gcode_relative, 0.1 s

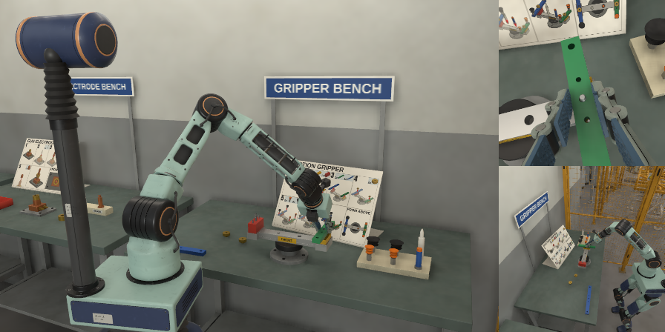R 494 -416 987, 64 -16 -75, -24 -97 0, 27. Base. Camera -952 -464 1581, 95 20 -25, 20 -98 -3

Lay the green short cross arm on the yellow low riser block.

G91 G1 X-0.2 Y-1.0 Z-1.0 A0.0 B0.0 C0.0 S16.6
